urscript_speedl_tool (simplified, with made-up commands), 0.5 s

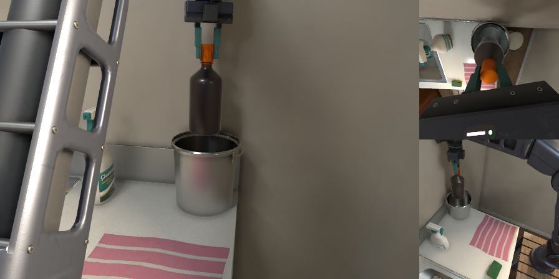R -4 79 872, 0 100 0, 99 0 16, 32. Camera 497, 1 33 94, 100 -3 0

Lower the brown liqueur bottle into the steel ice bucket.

speedl(in_tool([-0.003, 0.004, 0.043, 0.00, 0.00, -0.01]), a=5)
rq_move(255)
